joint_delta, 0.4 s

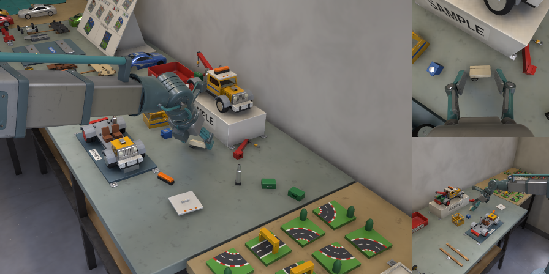R joints 63 74 95 93 19 -44 -33, 434 -632 29, 43 -35 -83, -64 -77 0, 60. Torso joints 708. Base. Camera -474 -401 620, 82 -23 -53, -26 -96 1

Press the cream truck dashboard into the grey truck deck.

R501491502502505508492461 B500500500
